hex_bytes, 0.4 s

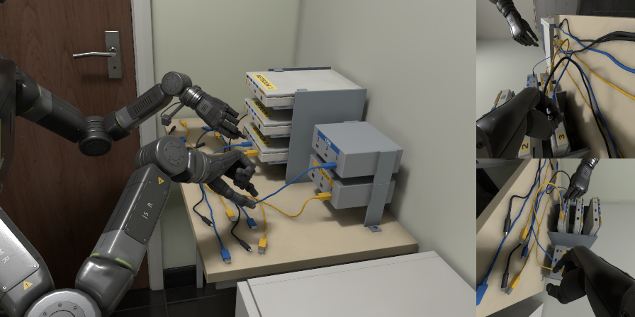R 47 468 742, 78 62 -10, 18 -7 98, 12, tips 15 27 125, 15 66 125, 6 43 74, -10 40 66, -21 39 59. L 20 494 1107, 79 58 18, -28 9 96, 0, tips 10 -47 120, 21 -44 120, 7 -43 66, -9 -40 59, -21 -40 53. Base. Camera 576, 2 46 89, 100 -4 0

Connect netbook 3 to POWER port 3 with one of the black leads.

8007FE803800800800DF38008008008008008008008008008008008008008008007C8802847800800800FFF7FC8758387F178E84F8007F37D47F57EC7E87FC7F27E9800800800
